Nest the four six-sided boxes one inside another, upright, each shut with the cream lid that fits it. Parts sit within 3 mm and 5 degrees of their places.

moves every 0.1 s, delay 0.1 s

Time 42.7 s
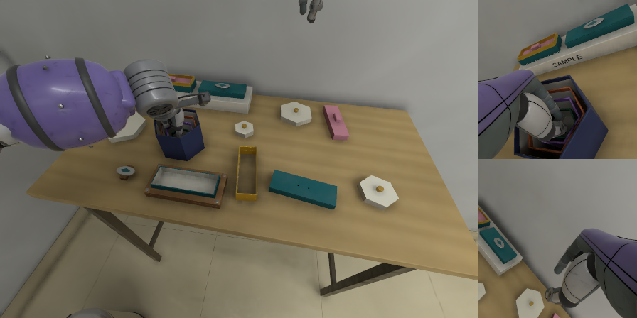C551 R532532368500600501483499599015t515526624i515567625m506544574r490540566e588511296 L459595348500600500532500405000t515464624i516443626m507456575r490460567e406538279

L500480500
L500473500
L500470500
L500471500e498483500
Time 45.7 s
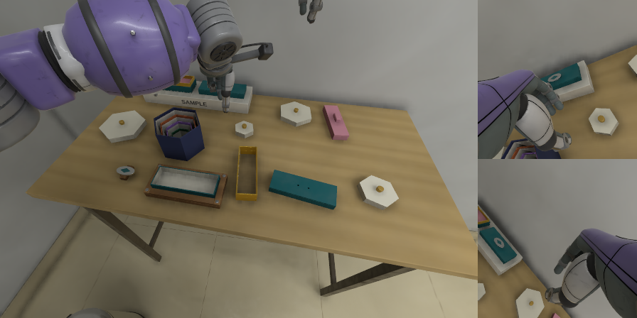C551 R532533368500600501483499599015t515526624i515567625m506544574r490540566e588511296 L492578359500600499512499401035t515479624i523429625m506429625r490460567e432530292

L522530507501506500500i501500500m500501500
L510529503t500495499i500504499m500504499r500500499e509513500
L503523501t500498500i500501500m500501500e503509499
L501515500t500494499i500503499m500503499
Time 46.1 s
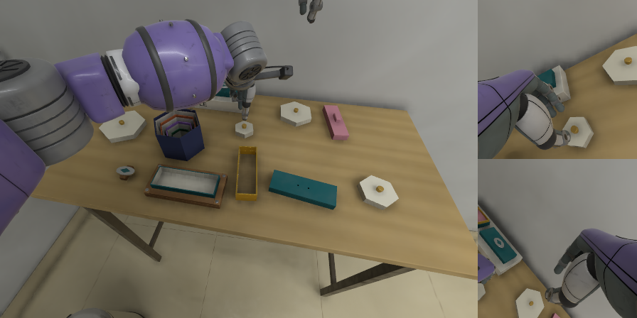C551 R532533368500600501483499599015t515526624i515567625m506544574r490540566e588511296 L502589362500600500504500400029t515476624i524432625m506432625r490460566e441536293

Lt500501500i500499500m500499500
hold
Li500498501m500498501
hold
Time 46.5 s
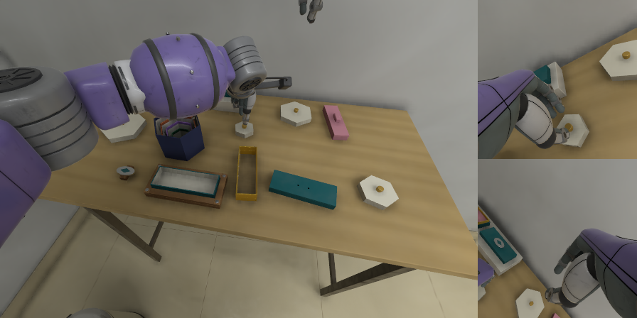C551 R532533368500600501483499599015t515526624i515567625m506544574r490540566e588511296 L503593362500600500504500400026t515474624i524433625m506433625r490460566e442538293

L499506500
L499514500
L499519500
L500518500
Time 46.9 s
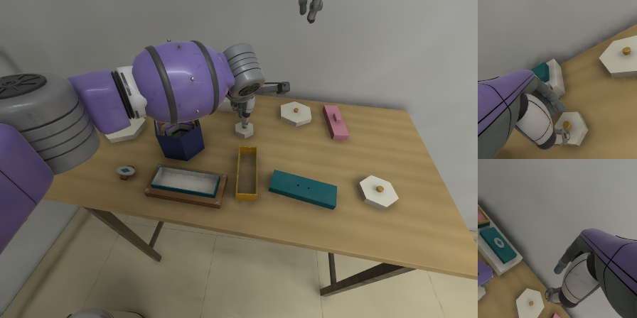C551 R532533368500600501483499599015t515526624i515567625m506544574r490540566e588511296 L502596362500600500505500400027t515474624i524432626m506432625r490460566e442539293

L501513500
L501506500
hold
hold
Lt500497501i500504500m500504500
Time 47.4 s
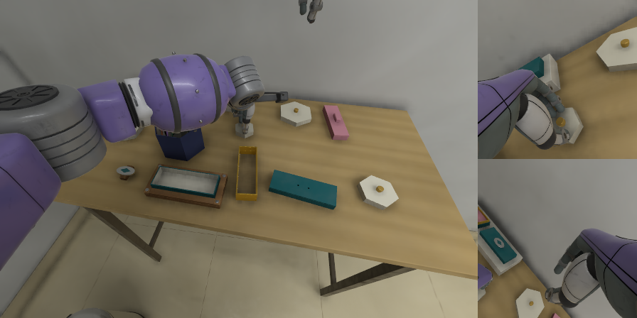C551 R532532368500600501483499599015t515526624i515567625m506544574r490540566e588511296 L502600362500600500505500400027t515474624i524432625m506432625r490460566e443542293

Lt500496501i500505500m500505500
Lt500495500i500506500m500505500
Lt500493500i500506500m500505500
Lt500493500i500506500m500505500
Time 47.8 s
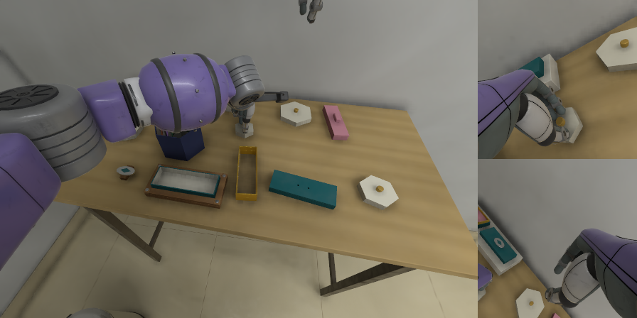C551 R532533368500600501483499599015t515526624i515567625m506544574r490540566e588511296 L502600362500600500504500400018t515471625i524438626m506437625r490460566e443542293

Lt500495500i500506500m500505500
Lt500495500i500506500m500505500
Lt500494500i500506500m500501500
Lt500496499i500501499
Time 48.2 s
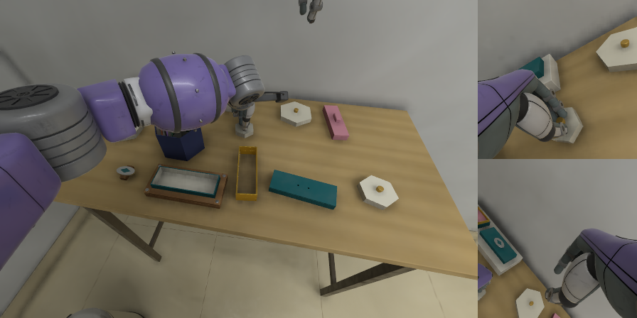C551 R532533368500600501483499599015t515526624i515567625m506544574r490540566e588511296 L502600362500600500504500400007t515465625i524444626m506442626r490460566e443542293

Lt501494497i499504498m500504498
Lt501489496i498506497m500507497r500500497
Lt502485495i498509497m500509496
L499500500i498508497r500500497
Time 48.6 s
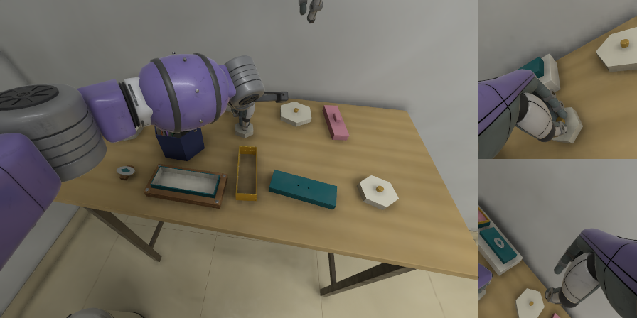C551 R532533368500600501483499599015t515526624i515567625m506544574r490540566e588511296 L502600362500600500504500400004t515464624i524445625m506443625r490459564e443542292

L499494500r500500497
L500486500t501486495
L500474500r500500497e496484502
L499465500e495479502
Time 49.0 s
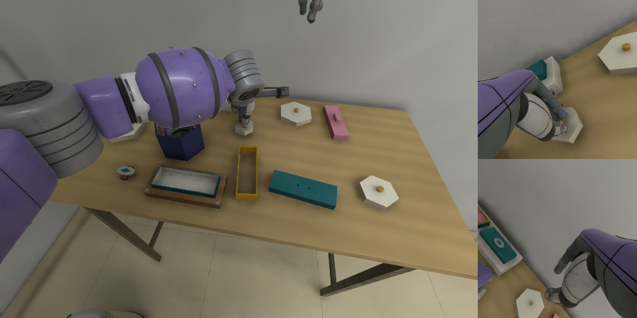C551 R532533368500600501483499599015t515526624i515567625m506544574r490540566e588511296 L502597362500600500505500400004t515463624i524446625m506443625r490459561e442541293

L496456499500499500500r500499497e493476501
L490454497500497500500e488476499
L475461492500494500500e477479497
L462474488499492500500r500499498e467486493
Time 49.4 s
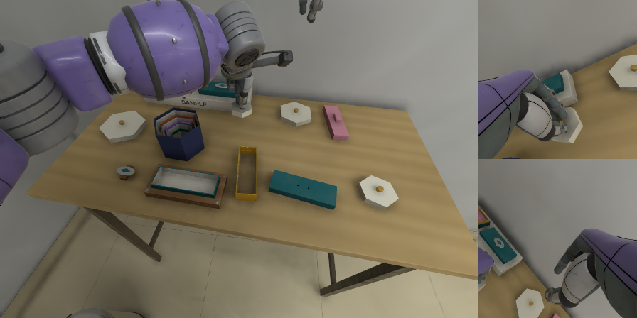C551 R532533368500600501483499599015t515526624i515567625m506544574r490540566e588511296 L499579361500600501508501400004t515463624i524446625m506443625r490459557e439531293

L453485486499491500500e459492488
L450493485499491500500e457496485
L449499484500491500500e458499483
L451501485500491500500e462500482
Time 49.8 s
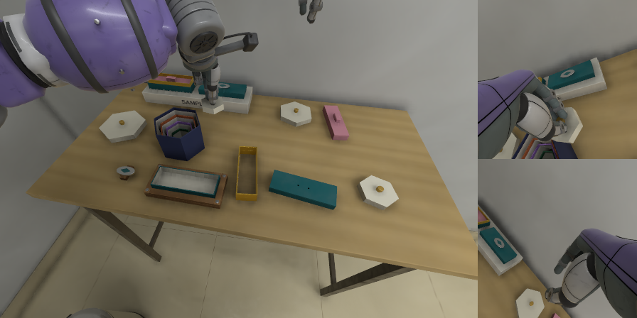C551 R532533368500600501483499599015t515526624i515567625m506544574r490540566e588511296 L479573355501600500520500402004t515463624i524446625m506443625r490458556e423527289

L456502486499492500500
L463504488499494500500
L473505492499496500500
L483506495
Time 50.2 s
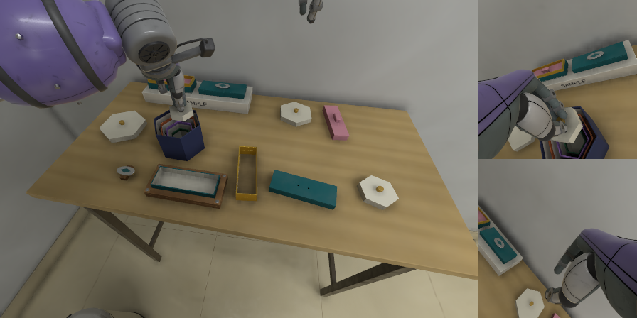C551 R532533368500600501483499599015t515526624i515567625m506544574r490540566e588511296 L462574349501600500530500405004t515463624i524446625m506443625r490458556e409528281

L493504497500499501500
hold
hold
L500501500
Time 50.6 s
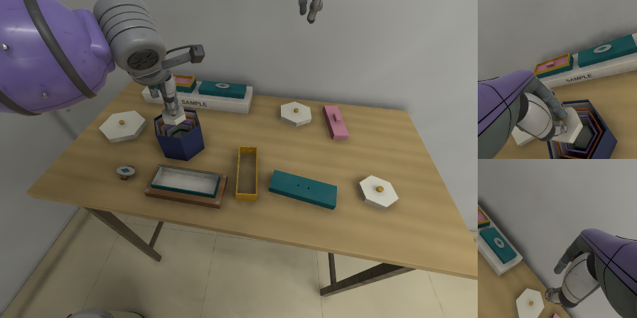C551 R532533368500600501483499599015t515526624i515567625m506544574r490540566e588511296 L459576348500600500532500405004t515463624i524446625m506443625r490458556e405529279

L501509500
L502518499
L502523499
L501524499e501509500
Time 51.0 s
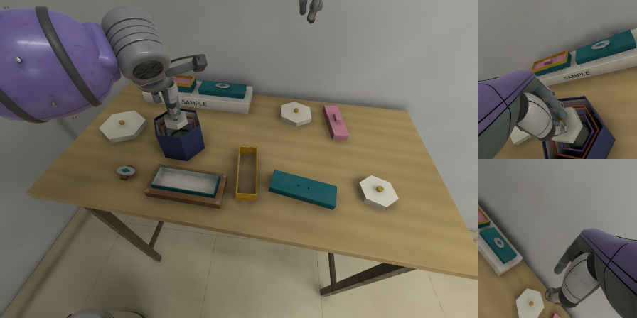C551 R532533368500600501483499599015t515526624i515567625m506544574r490540566e588511296 L459580348500600500532500405004t515463624i524446625m506443625r490458556e406531279

L500521500e501507500
L500517500e501507500
L500514500
L500510500
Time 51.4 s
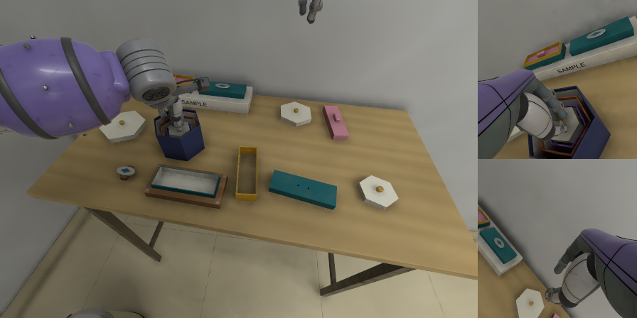C551 R532533368500600501483499599015t515526624i515567625m506544574r490540566e588511296 L459589348500600500532500405004t515463624i524446625m506443625r490458556e406535279

L500508500
L500506500
L500504501
L500503501
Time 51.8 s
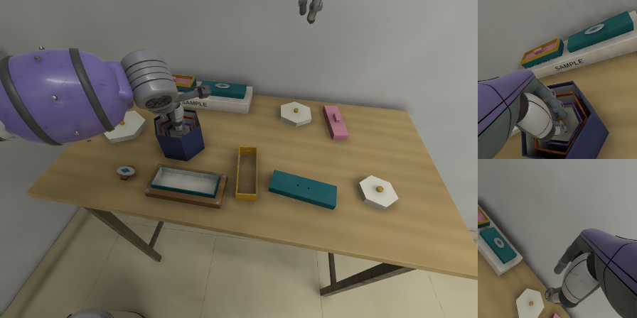C551 R532533368500600501483499599015t515526624i515567625m506544574r490540566e588511296 L459592348500600500532500405004t515463624i524446625m506443625r490458556e406537279

L500502501
L499502501500499500500
L499502500
hold
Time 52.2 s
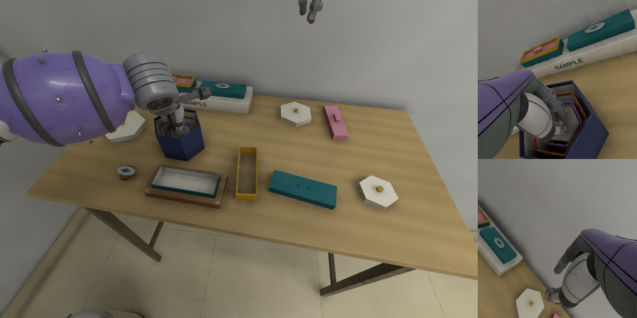C551 R532533368500600501483499599015t515526624i515567625m506544574r490540566e588511296 L459593349500600500533500405004t515463624i524446625m506443625r490458556e407537279

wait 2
Lt501493498i499503499m500504498
Lt499500500i500501500m500501500
Lt500501500i500499500m500499500
Lt500501500i500498500m500498500
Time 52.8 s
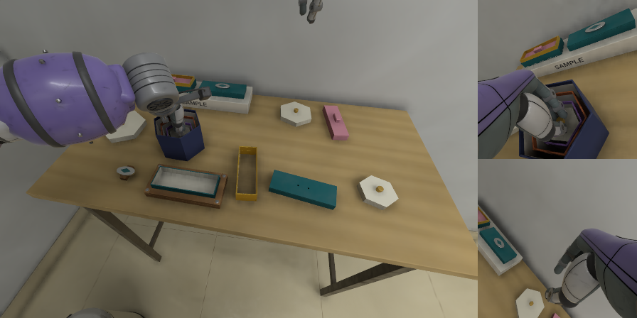C551 R532533368500600501483499599015t515526624i515567625m506544574r490540566e588511296 L459593348500600500533500405006t515464625i524445626m507443626r490458556e407538279

Lt500502500i500498500m500497500
Li500497500
Lt500502500m500498500
hold
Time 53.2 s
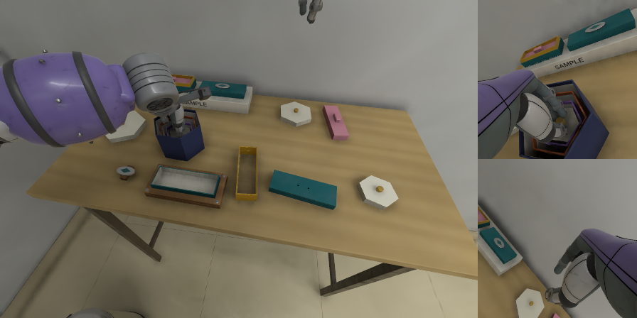C551 R532533368500600501483499599015t515526624i515567625m506544574r490540566e588511296 L459593348500600500533500405010t515466625i524442626m507440626r490458556e407538279

hold
hold
Lt500499500
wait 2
L500498500t500502500i500497500m500498500r500500501
L500495500t500505500i500494500m500496500r500501505
L500491500r500502507
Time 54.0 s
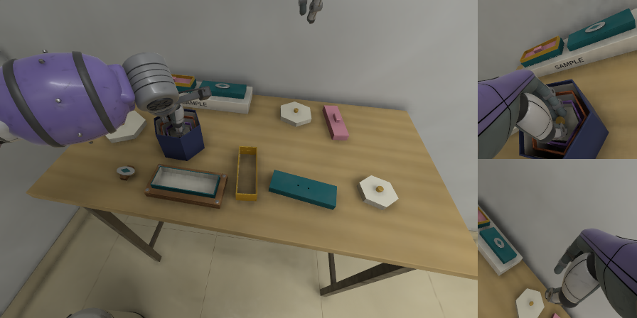C551 R532533368500600501483499599015t515526624i515567625m506544574r490540566e588511296 L459593348500600500533500405012t515467625i524440626m507438626r490458556e407537279

L500486500r500502506
L500476500r500501505
L500468500e499482501
L500470500r500500502
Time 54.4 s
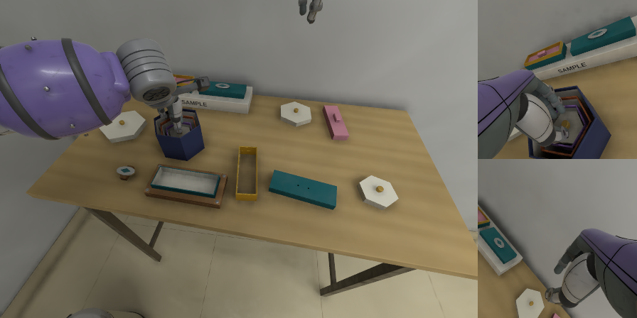C551 R532533368500600501483499599015t515526624i515567625m506544574r490540566e588511296 L459587348500600500533500405021t515471625i524435626m507435626r490460563e406535279

L500477501r500500501
L500488500r500500501
L500496500
hold
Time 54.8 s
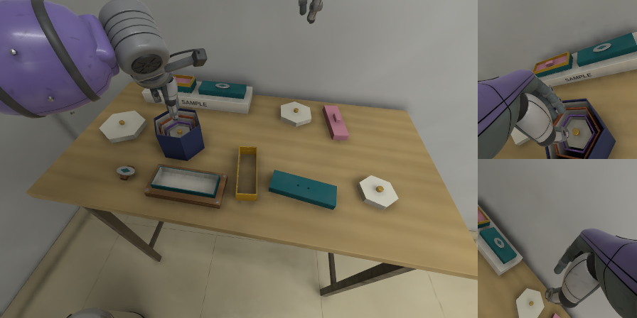C551 R532533368500600501483499599015t515526624i515567625m506544574r490540566e588511296 L459577349500600500533500405021t515471625i524435626m507435626r490460566e406530279

hold
B500499496
B500495484
B501490466
B501485450
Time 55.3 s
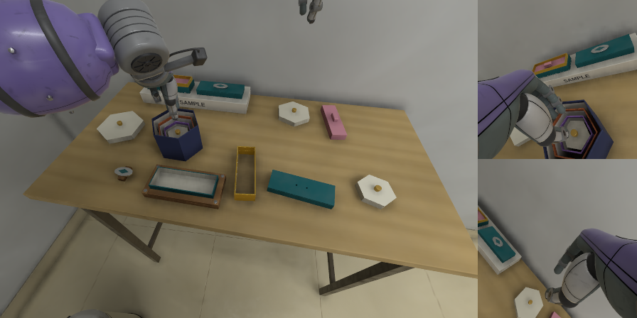C551 R532533368501600501483499599015t515526624i515567625m506544574r490540566e589511296 L459577349500600500533500405021t515471625i524435626m507435626r490460566e407530279

B501482438
B501481433
B501481433
B501483439
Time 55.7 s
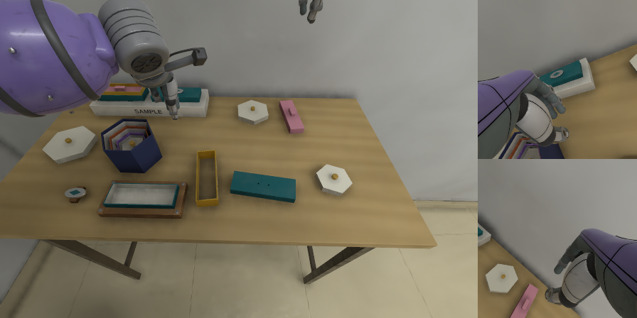C551 R532533368500600501484499599015t515526624i515567625m506544574r490540566e588511296 L459577348500600500533500405021t515471625i524435626m507435626r490460566e406530279

B501486453
B501491468
B501496485
hold
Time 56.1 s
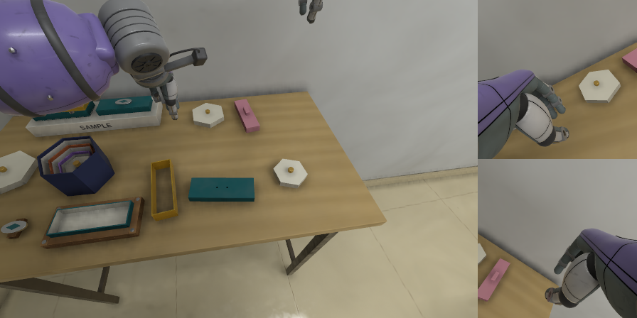C551 R532533368500600501483499599015t515526624i515567625m506544574r490540566e588511296 L459577348500600500533500405021t515471625i524435626m507435626r490460566e406529279

hold
hold
hold
hold
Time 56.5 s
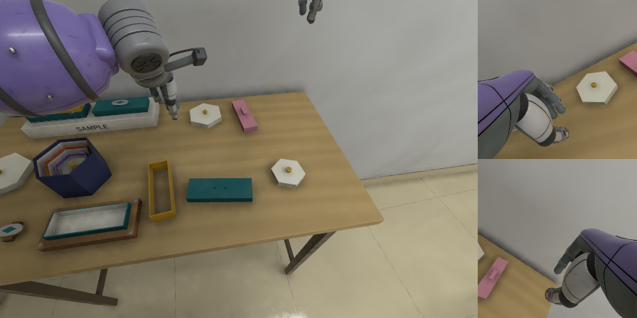C551 R532533368500600501483499599015t515526624i515567625m506544574r490540566e589511296 L459577348500600500533500405021t515471625i524435626m507435626r490460566e406529279

hold
hold
L509500497500502500500t500503500i500497500m500497500
L519500493500505500500
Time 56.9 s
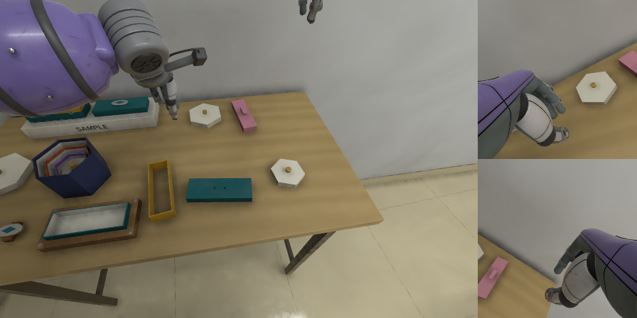C551 R532533368500600501483499599015t515526624i515567625m506544574r490540566e588511296 L459577348500600500532500405022t515471625i524435626m507435626r490460566e406530279

L531500489500510500500
L539500486500513500500
L542500484500516500500e514499509
L543500483500518500500e513498508
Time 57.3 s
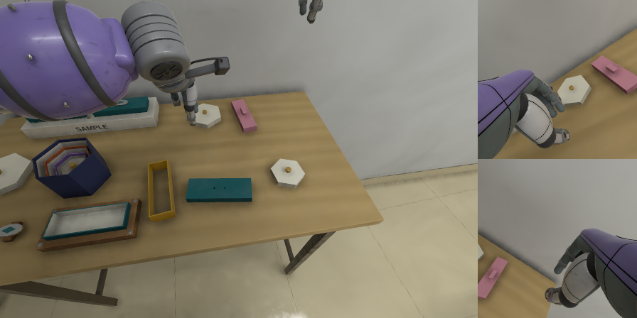C551 R532533368500600501483499599015t515526624i515567625m506544574r490540566e588511296 L473577343500600500518500402027t514474625i524432626m507432626r490460566e410530282

L543500484500519500500e514499508
L541500485500518500500e515500508
L540501485500518500500e516501508
L538500486500518500500e514501507
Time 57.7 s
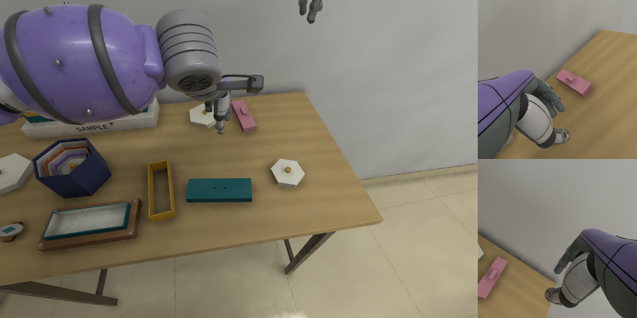C551 R532533368500600501483499599015t515526624i515567625m506544574r490540566e588511296 L491577337500600500490500400027t514474625i524432626m507432626r490460566e416530286

L537500487499518499500e515501507
L538500486499518499500
L540501485500518500500
L541504485500519500500
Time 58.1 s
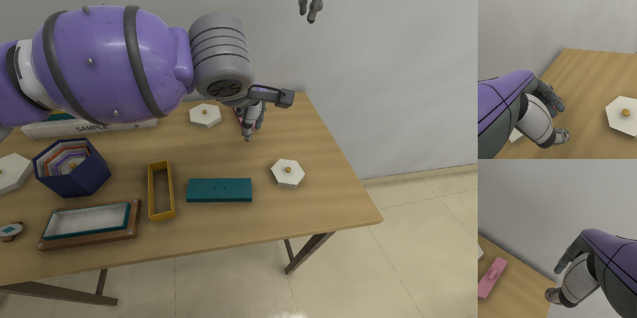C551 R532533368500600501483499599015t515526624i515567625m506544574r490540566e588511296 L507577331500600500465500406027t514474625i524432626m507432626r490460566e423530289

L543510484500519500500
L542515484500518499500e527507507
L534524487500515499500
L522530492500512500500
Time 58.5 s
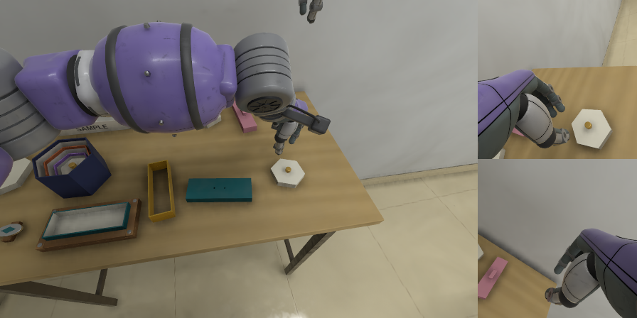C551 R532533368500600501483499599015t515526624i515567625m506544574r490540566e588511296 L525582324500600500441500419027t514474625i524432626m507432626r490460566e434532292

L510528496
L503522499500502499500
L500512500
hold
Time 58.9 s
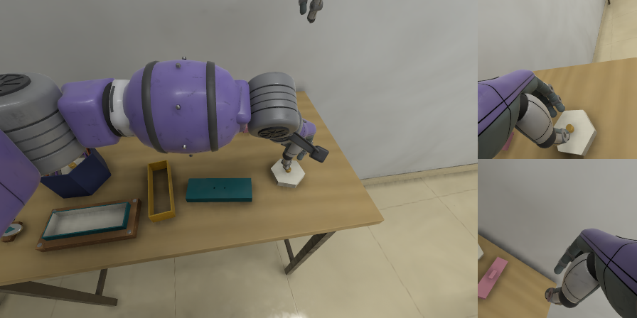C551 R532532368500600501483499599015t515526624i515567625m506544574r490540566e588511296 L529592322500600500435500424027t514474625i524432626m507432626r490460566e438539292

hold
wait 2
L500509501
L499517501
L499520500
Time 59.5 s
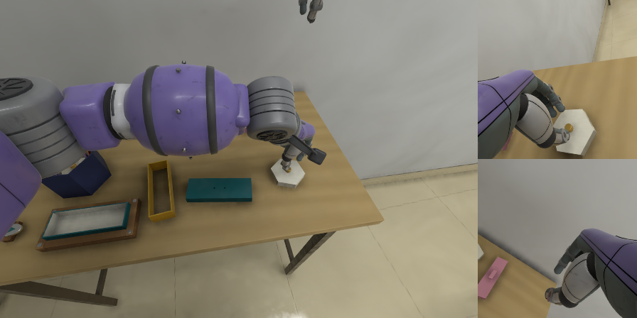C551 R532532368500600501483499599015t515526624i515567625m506544574r490540566e588511296 L529594323500600500435500424027t514474625i524432626m507432626r490460566e438541292

L500516500
L500510500
hold
hold
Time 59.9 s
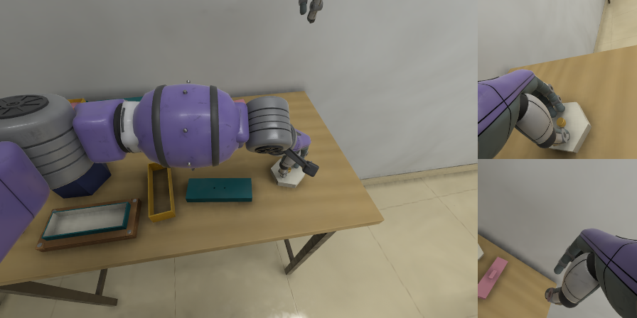C551 R532532368500600501483499599015t515526624i515567625m506544574r490540566e588511296 L529600323500600500435500424027t514474625i524432626m507432626r490460566e438545291

Lt501493500i499506500m500506500
hold
Li500507500m500506500
Lt500493500i500507500m500506500
